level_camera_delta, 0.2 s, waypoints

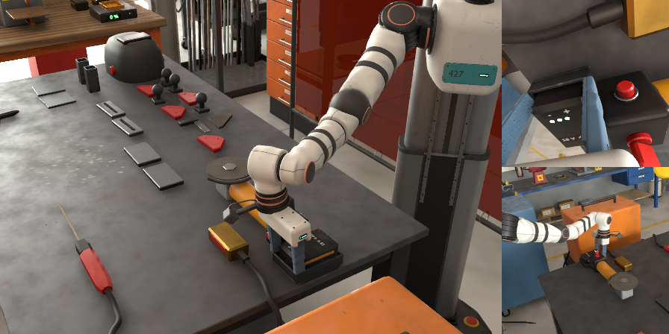R 44 734 945, 10 99 5, -52 1 85, 72. Camera 776, -1 50 87, 100 2 0

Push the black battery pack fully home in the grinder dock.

R500516502500499501490
